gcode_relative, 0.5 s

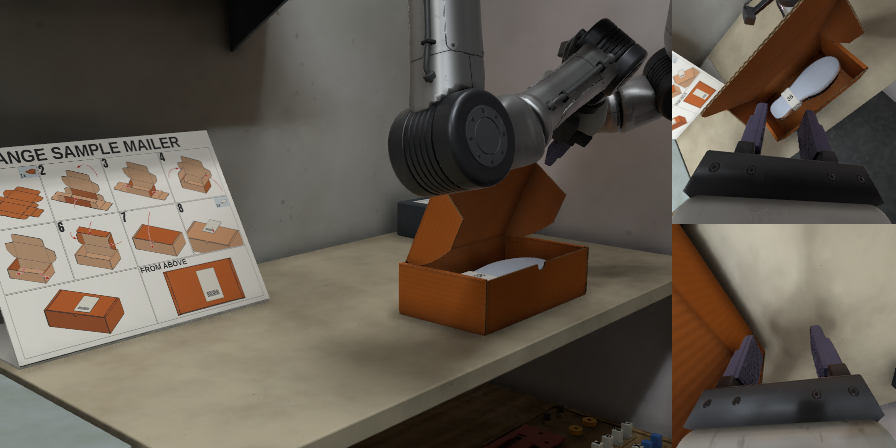R 387 -103 883, 9 14 -99, 99 3 10, 60. L 137 -22 1063, 72 -5 -69, -48 -75 -45, 40. Base. Camera -761 857 1193, 84 -51 -20, -52 -85 -1

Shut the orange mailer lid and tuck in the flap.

T1 G91 G1 X-31.3 Y77.1 Z-22.8 A-6.2 B3.8 C9.7 S60.1
T2 G91 G1 X34.1 Y-19.9 Z26.6 A14.8 B10.4 C-20.4 S40.1
